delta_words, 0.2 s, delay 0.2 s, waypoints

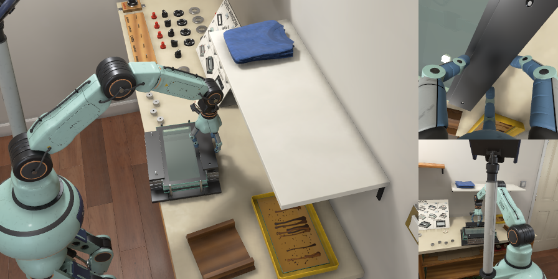R -48 1396 1284, -7 100 -1, 98 7 17, 71, tips 0 -41 149, 37 26 148, -36 26 148. Base. Camera 1491, -2 73 68, 100 3 0

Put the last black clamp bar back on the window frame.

R down 6 near 2 tipaway 0 close 16t500520496i496488499m505488499 B500500500
